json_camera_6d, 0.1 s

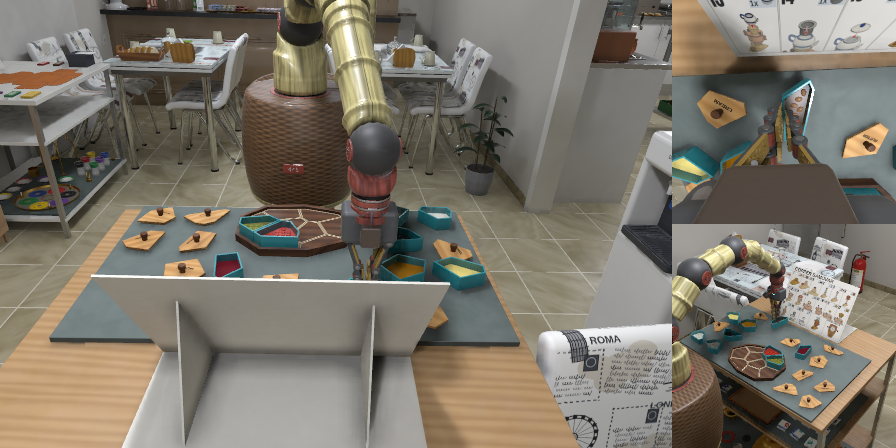R 51 127 879, -3 87 49, -100 -2 -3, 3. Base. Camera 599, 3 -87 -48
{"arm": {"position": [0.051, 0.127, 0.879], "rotation": [0.016, 0.490, -0.871, -1.000, -0.016, -0.027], "gripper": 0.003}, "base": [0.000, 0.000, 0.000]}

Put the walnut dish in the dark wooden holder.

{"arm": {"position": [0.046, 0.095, 0.878], "rotation": [0.142, 0.490, -0.860, -0.989, 0.045, -0.138], "gripper": 0.000}, "base": [0.000, 0.000, 0.000]}
